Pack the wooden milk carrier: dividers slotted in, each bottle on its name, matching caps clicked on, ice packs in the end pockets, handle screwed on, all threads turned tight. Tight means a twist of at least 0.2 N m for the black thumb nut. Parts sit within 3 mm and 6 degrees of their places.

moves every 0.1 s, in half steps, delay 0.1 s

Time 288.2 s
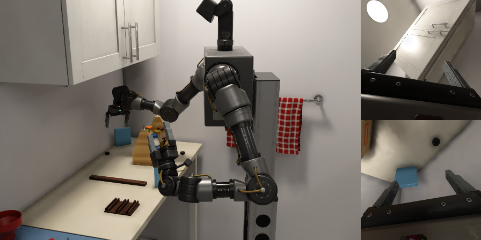C516 R405665798479593531417500444110e484633754 L474609598477423560447562558110e561648549

R511512610509512504500
R509512603509512504500
R508512586507510504500
R507516564505508503500
R504518536
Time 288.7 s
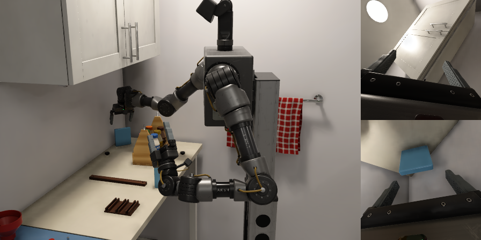C516 R407668823480590537412500452110e482627760 L474609598477423560447562558110e561648549

R502518518
hold
hold
hold
hold
R500514500500502502500
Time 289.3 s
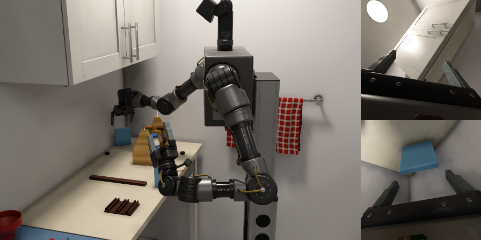C516 R408671826480590539411500453110e481626761 L474609598477423560447562558110e561648549

R502526501
R502536501
R500534500
R500532498
R500528498
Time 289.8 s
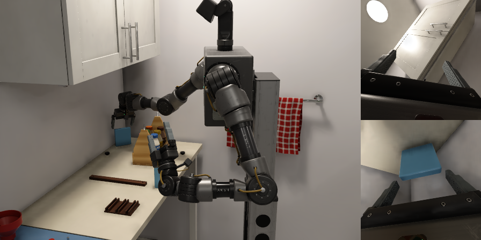C516 R408677827480590539411500454110e481626760 L474609598477423560447562558110e561648549

R500520500
R500512500
hold
hold
R500500500500500500460
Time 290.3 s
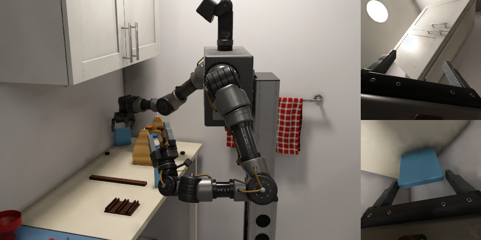C516 R408682826479590539411500454110e480626759 L474609598477423560447562558110e561648549

R500500500500500500460
R500500500500500500460
R500500500500500500460
R500500500500500500490
R500500500502500500490
R500500500502500500490
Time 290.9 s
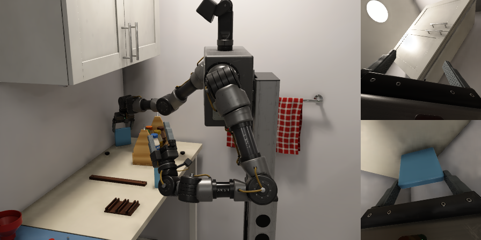C516 R408682826479590539411499454100e480626759 L474609598477423560447562558110e561648549

hold
hold
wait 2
Re491494496
R500500502e478488487
Re466480479
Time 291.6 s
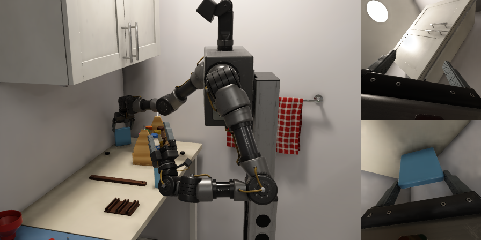C516 R408682826479590539411500454100e480626759 L474609598477423560447562558110e561648549

Re462474478
Re461468480
Re461464484
Re462462488
Re466458494
